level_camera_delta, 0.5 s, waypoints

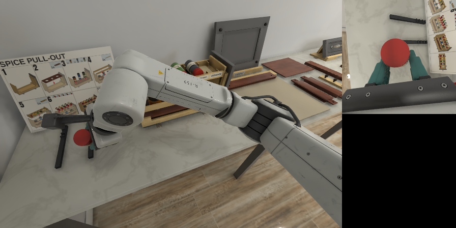R -214 323 224, -60 77 21, -38 -51 77, 41. Base. Head -20 46. Camera 503, 0 72 69, 100 0 0

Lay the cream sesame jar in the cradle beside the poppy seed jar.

R630445589552471479490 B500500500 E500500
